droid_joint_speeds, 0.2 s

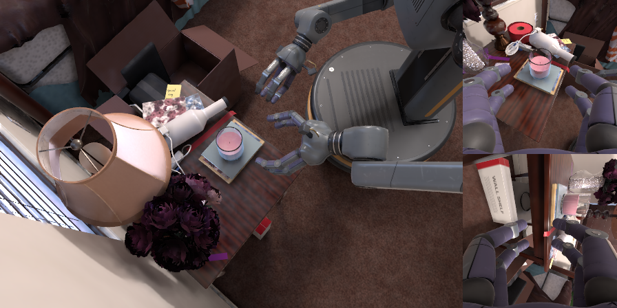R joints -25 5 -17 121 -144 42 136, 506 88 25, 64 63 -44, 31 31 90, 46, tips 22 -32 176, 22 33 176, -22 33 176, -22 -32 176. L joints 14 123 -52 135 -71 -15 -105, 525 307 157, 80 -29 -53, -34 -94 0, 107, tips 22 63 176, 22 -63 176, -22 -64 176, -22 63 176. Torso joints 360. Camera 599 641 1072, 4 -32 -95, -99 8 -7

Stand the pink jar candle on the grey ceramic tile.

done
